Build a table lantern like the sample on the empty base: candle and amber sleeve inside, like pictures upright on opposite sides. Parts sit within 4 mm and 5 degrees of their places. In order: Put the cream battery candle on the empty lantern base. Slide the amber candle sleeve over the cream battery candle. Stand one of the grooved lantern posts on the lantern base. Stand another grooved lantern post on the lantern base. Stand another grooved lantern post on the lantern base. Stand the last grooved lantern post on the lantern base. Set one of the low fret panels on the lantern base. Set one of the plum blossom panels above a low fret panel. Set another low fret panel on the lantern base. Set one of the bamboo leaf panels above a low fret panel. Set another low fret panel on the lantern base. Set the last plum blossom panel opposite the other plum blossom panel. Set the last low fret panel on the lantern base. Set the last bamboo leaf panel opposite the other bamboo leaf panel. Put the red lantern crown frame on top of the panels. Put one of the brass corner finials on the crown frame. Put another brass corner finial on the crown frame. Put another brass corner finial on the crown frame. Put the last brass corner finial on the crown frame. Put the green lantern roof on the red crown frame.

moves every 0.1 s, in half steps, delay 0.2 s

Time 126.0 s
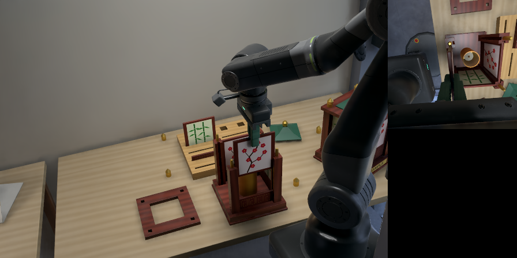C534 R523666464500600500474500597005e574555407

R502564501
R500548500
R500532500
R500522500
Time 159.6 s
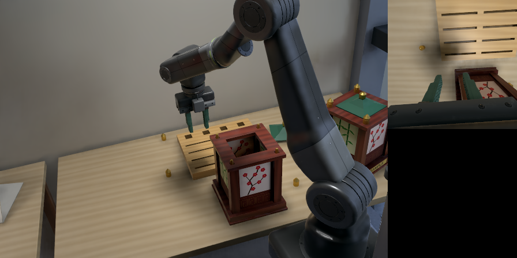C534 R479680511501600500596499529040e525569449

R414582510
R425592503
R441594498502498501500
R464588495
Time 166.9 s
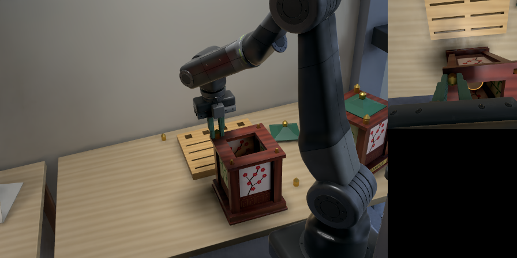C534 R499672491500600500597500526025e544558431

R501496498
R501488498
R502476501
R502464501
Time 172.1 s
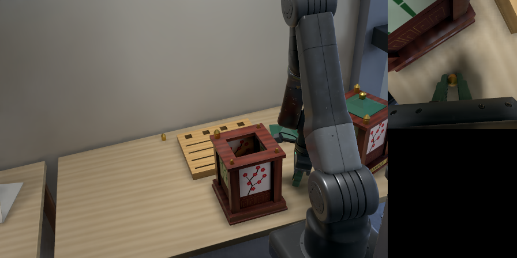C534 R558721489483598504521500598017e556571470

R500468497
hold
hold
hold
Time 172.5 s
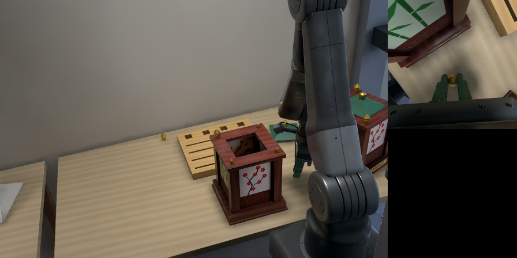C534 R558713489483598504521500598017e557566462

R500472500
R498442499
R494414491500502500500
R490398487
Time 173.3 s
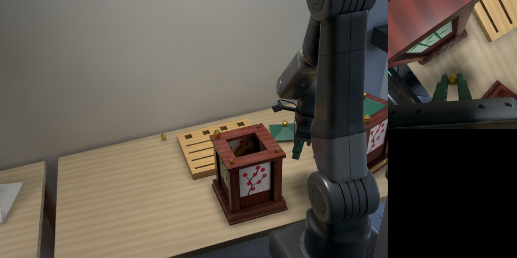C534 R555688486483598504523500597017e563555424

R453414449
R448424446499502502500
R450448447
R455476453497502500500
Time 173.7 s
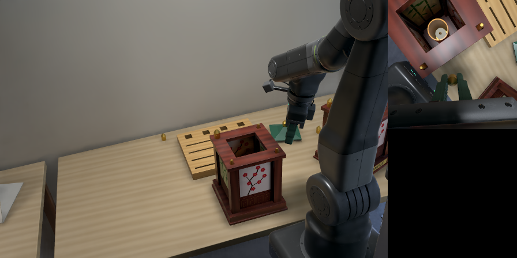C534 R547668476483598505525499597017e574556398

R470506470
R485524486499500502500
R494520498
hold
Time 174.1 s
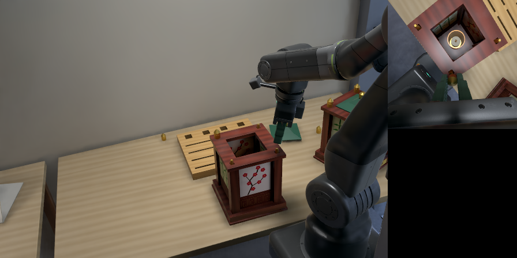C534 R539665468484599505527500596017e580557394

hold
hold
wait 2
R500502503
hold
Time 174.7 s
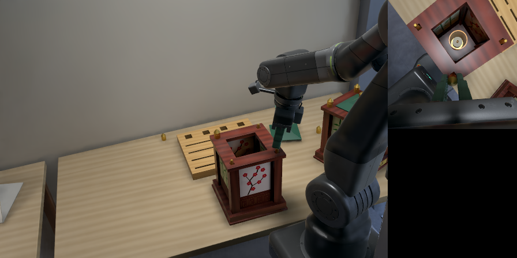C534 R539666468483598505526500596017e579557394

hold
hold
R500504500
R500510500
R499512502
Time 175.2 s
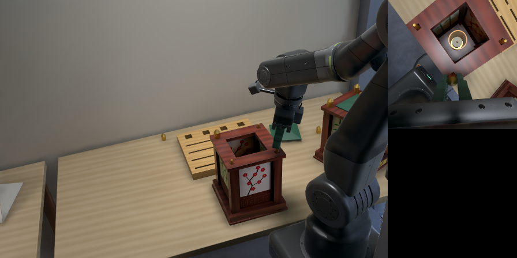C534 R539667468483598505526500596017e579557395

R499514502
R500518500
R500518500
R500512500
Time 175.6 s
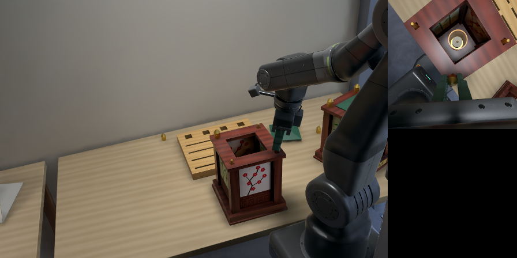C534 R539670468483598504526500596017e577556397

hold
hold
R500502500500500500516
hold
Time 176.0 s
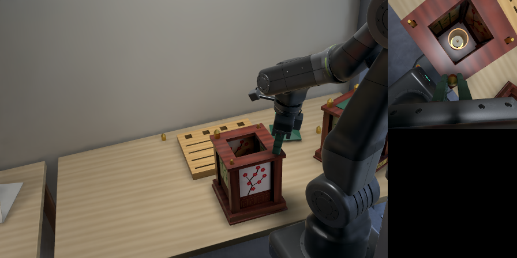C534 R539671468483598505526500596017e577556398

hold
hold
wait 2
R500494500
R500484500
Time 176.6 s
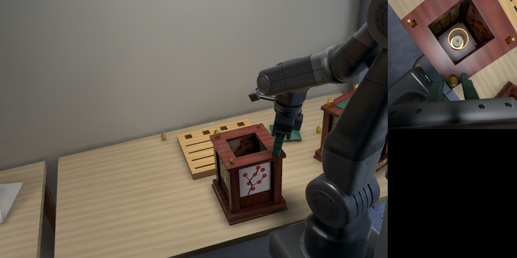C534 R539672468483598505526500596033e577556398

R499470502
R500460500
R502460514
R507464538
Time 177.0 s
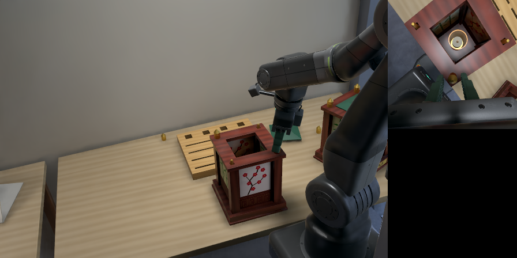C534 R539666468483598505526500596033e580557394

R514480568500498497508
R526504595498496496500
R538524609498492496500
R547534611499490494500
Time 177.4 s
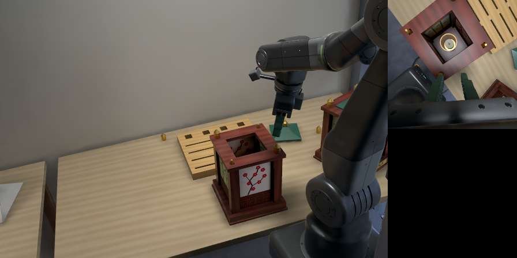C534 R542662481484599504525500597041e571555403

R550538606500490493500
R554540604500490493500
R557544601500490493500
R559546597502488494500
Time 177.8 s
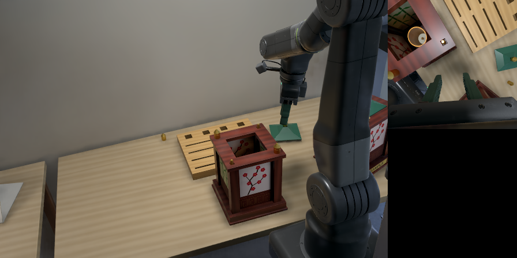C534 R552669505488599501517501598041e562556429

R560548596502488494500
R563548595500490493500
R564552591500490493500
R566554588502488494500
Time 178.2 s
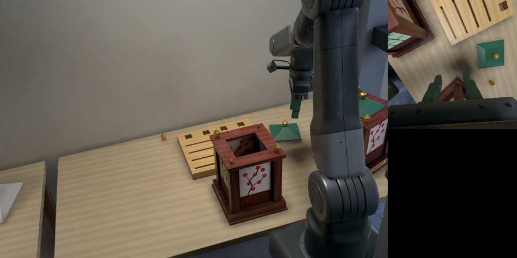C534 R565680526492600500509501600041e561562454

R566558585502488494500
R568560582502488491500
R566566575502490491500
R567572568502492494500
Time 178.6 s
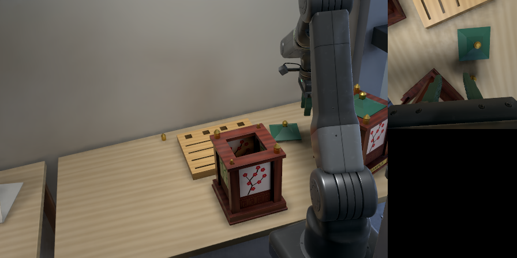C534 R579692545496600499500501600041e565574476

R559574555502494497500
R545572537502496497500
R527562521
R511546508501498498500
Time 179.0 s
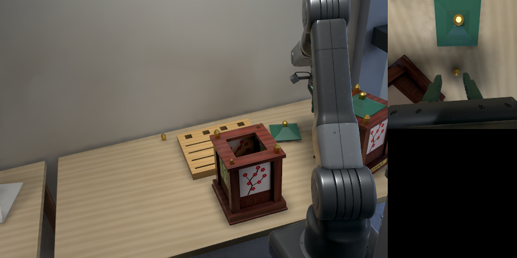C534 R593710558499600499496500600041e571588491

R504526501
hold
hold
hold
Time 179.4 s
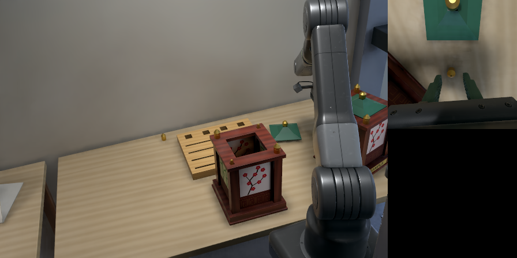C534 R594715558500600500495500600041e572592495

hold
hold
hold
R498496496
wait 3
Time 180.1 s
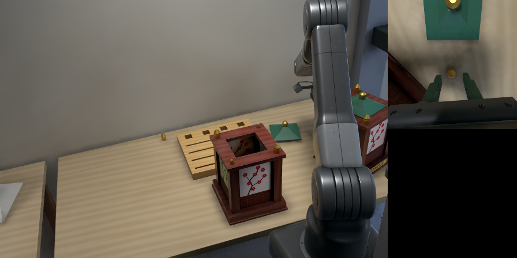C534 R594715558500600500495500600041e572592495

R498518496
R498538496
R497540498
R498530499
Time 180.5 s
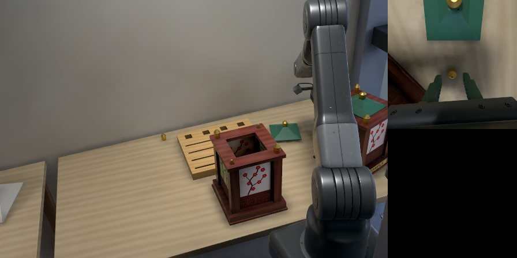C534 R594719558500600500495500600041e572594497

R500516497
hold
hold
R498496499500500500460
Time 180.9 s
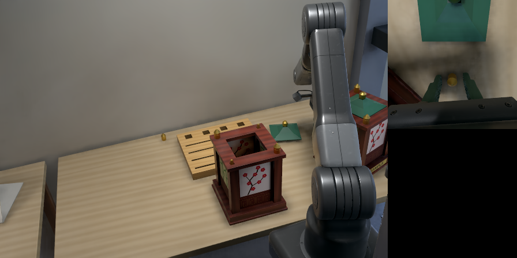C534 R594724558500600500495500600041e573596499

hold
hold
R500498497
hold
hold
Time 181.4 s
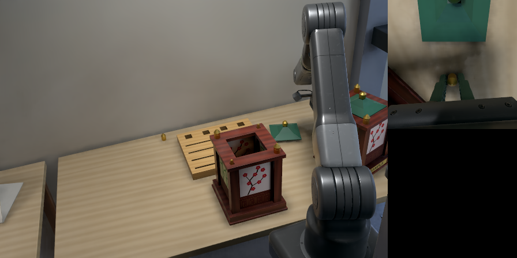C534 R594723558500600500495500600017e573596499

R500496497
R500484497
R498468499
R498454499
R498448499
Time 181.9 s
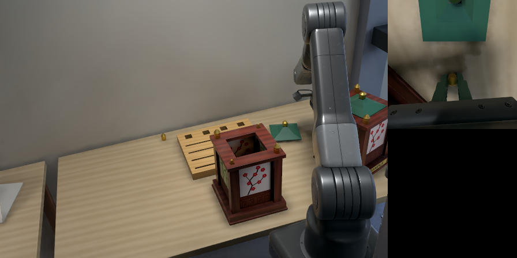C534 R594721558500600500495500600017e572594497

R500466497
hold
R498498499
hold
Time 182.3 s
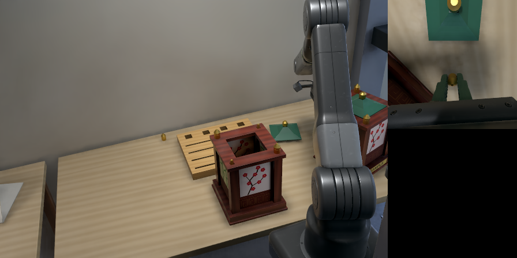C534 R594713558500600500495500600017e572591494

R496494495
R486480485
R471462473
R448444453
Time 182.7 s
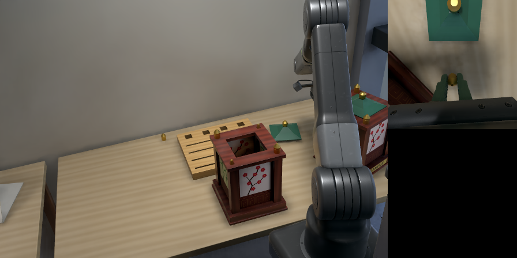C534 R593713557500600500495500600017e572589493

R433434437
R424428428500502500500
R421428428
R420430427499502502500
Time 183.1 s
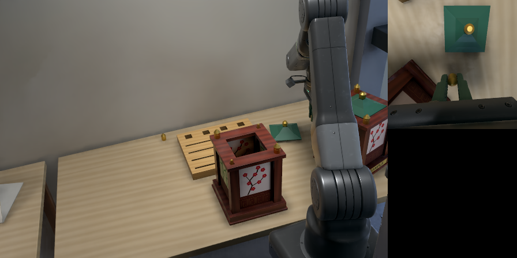C534 R582701547500600500495500600017e564576479

R419432424499502502500
R419432424
R417432424498504499500
R417434424
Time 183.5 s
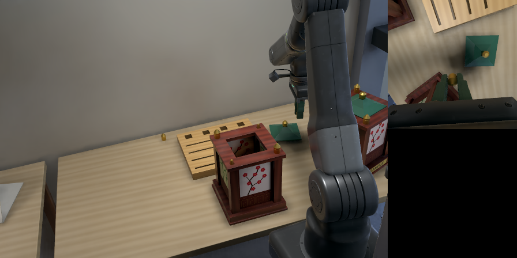C534 R565686531500600501497499600017e558564458

R418436423499502502500
R418438423499502502500
R418444426499502502500
R425456431
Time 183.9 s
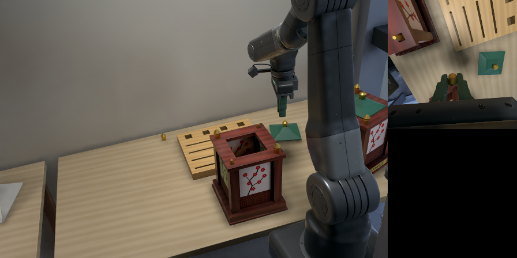C534 R547672514500600500499500600017e556558438

R436472442
R457496460
R477512480
R492512494
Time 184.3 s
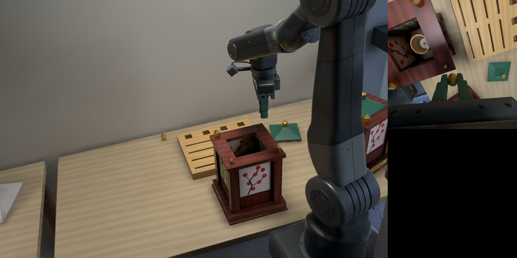C534 R532664500500600500499500600017e558555426

hold
R500500500500502500500
hold
hold
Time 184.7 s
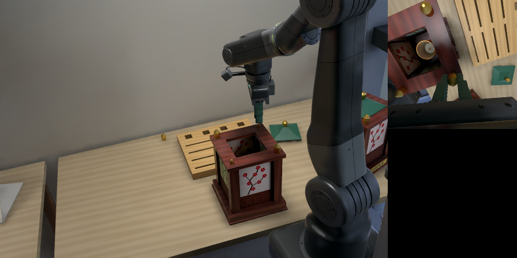C534 R531666499500600500500500600017e557556427

hold
hold
R501500498
R503502500
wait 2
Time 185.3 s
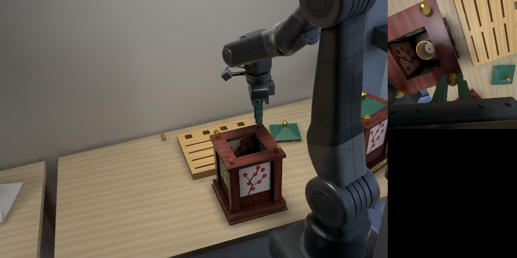C534 R531666499500600500500500600017e557556427

hold
R497504500
R497510500
R497512500
R500514500
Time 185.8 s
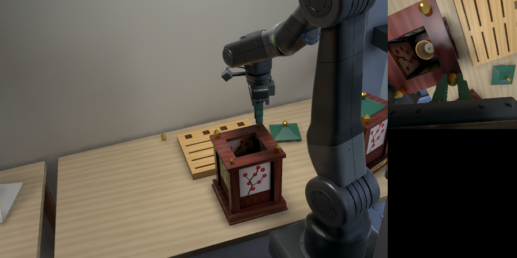C534 R530667499500600500500500600017e556556428

R501516498
R501518498
hold
R500504500
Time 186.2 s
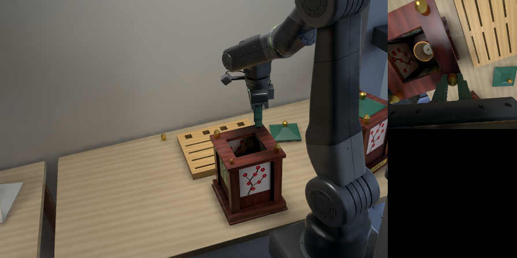C534 R530671499500600500500500600017e555556430

hold
hold
R501502498500500500516
hold
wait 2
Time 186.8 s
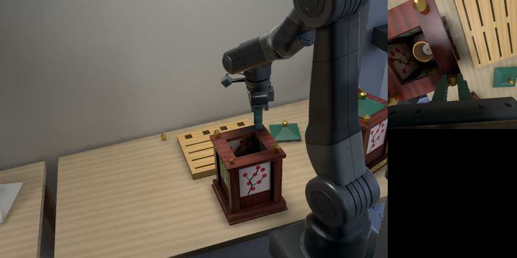C534 R530671499500600500500500600017e555556430

hold
hold
R500492500
R500482500
R500470500
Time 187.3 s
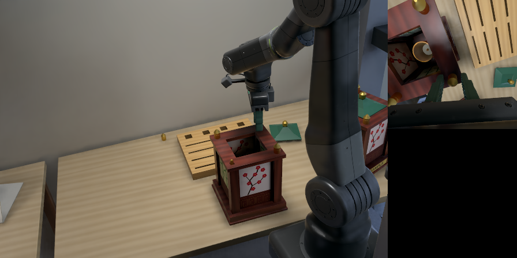C534 R530672499500600500500500600033e555556430

R501460498
R490458507
R474466521500502500500
R451486541500508500508
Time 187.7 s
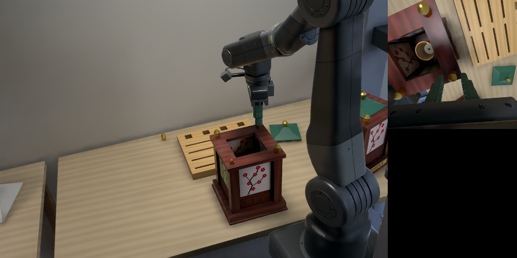C534 R530665499500600500500500600033e557556427

R428512559500518503500
R414530570501526506500
R412538574501536506500
R413542572502542507500
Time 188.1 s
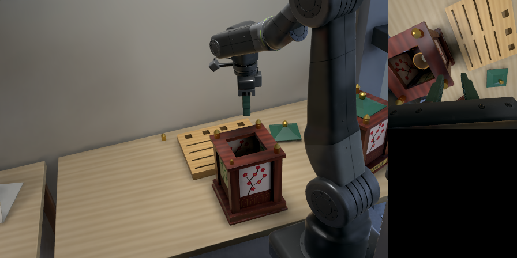C534 R518664509499600500510500600041e548559438

R411544571502544507500
R414546570504544505500
R414548570505544506500
R414550570505544506500
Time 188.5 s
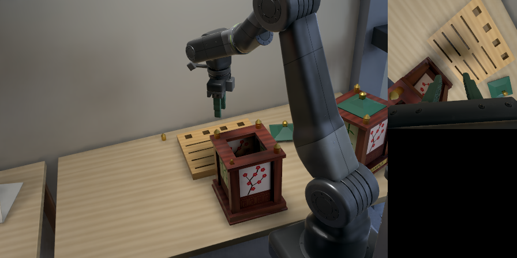C534 R498673525495600501539500592041e534568454

R417550570505544506500
R417552570505544506500
R419552571506544505500
R420554570506544505500
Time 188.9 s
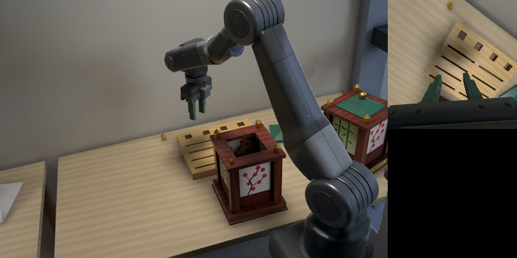C534 R479684540493600506567500574041e520581467

R421556568508544506500
R424560568506542505500
R425564566508538503500
R434564558506528502500
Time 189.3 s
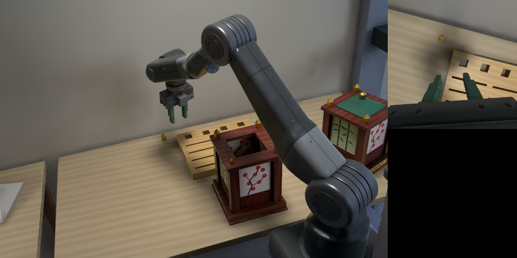C534 R461696555493599512587500549041e506599478

R449560544503518502500
R470550530503510502500
R485538516
R495522506
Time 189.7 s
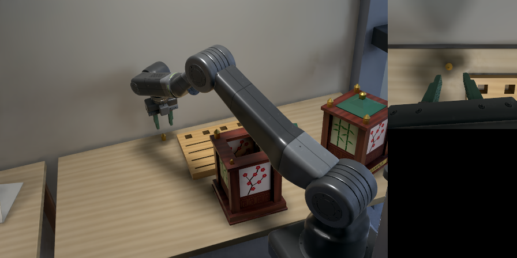C534 R448710566495599516595500532041e497619485

R499510502
hold
hold
hold
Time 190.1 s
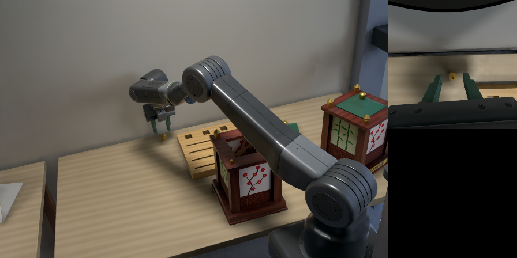C534 R446715567495598517595500531041e496622486

hold
hold
R504496498
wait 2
R503496500
hold
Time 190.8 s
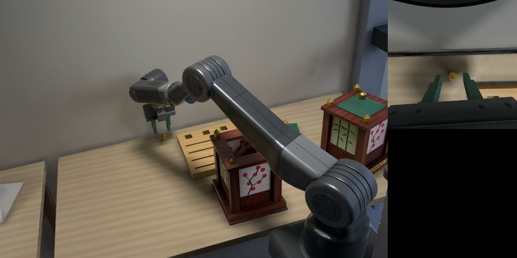C534 R447715567495598517595500531041e496621486

R503500500
R504518498
R504536498
R502540497
R501530498
R501514498
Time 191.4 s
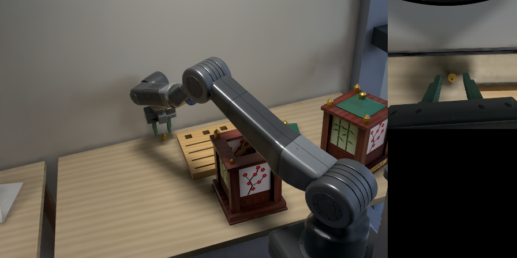C534 R447720567495598517595500531041e496624487

hold
hold
R503498500500500500460
hold
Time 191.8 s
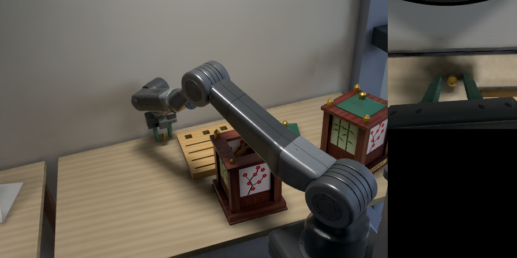C534 R447723567495598517595500531041e495626487

hold
hold
hold
hold
R501496498
